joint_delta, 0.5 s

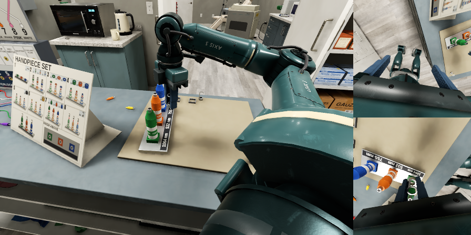R joints 93 74 -77 109 -83 105 -38, 398 -369 176, 0 0 -100, -96 28 0, 21. L joints 150 10 -109 80 -32 97 -117, 353 7 401, 0 0 -100, 0 -100 0, 110. Torso joints 375. Base. Head -47 38. Camera 88 -63 456, 54 -58 -62, -73 -68 0

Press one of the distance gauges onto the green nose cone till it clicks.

R531367503440515526267479 L500499500497501502499500 T499 B500500500
